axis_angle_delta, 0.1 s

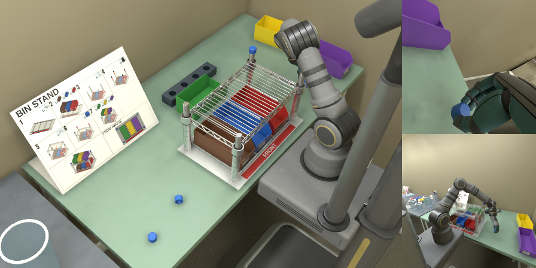R 316 -310 68, 0 0 -100, -87 -50 0, 19, tips 13 22 104, 18 54 105, 3 53 105. Base. Camera -201 884 1146, 44 -51 -74, -75 -66 1

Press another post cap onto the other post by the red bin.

position: -0.1 0.3 7.2; rotation: 0.28 0.92 -0.28 0.1; gripper: 0.4; thumb: 0.1 1.6 -0.4; index: -0.1 -0.9 -0.3; middle: 0.0 -0.5 -0.2
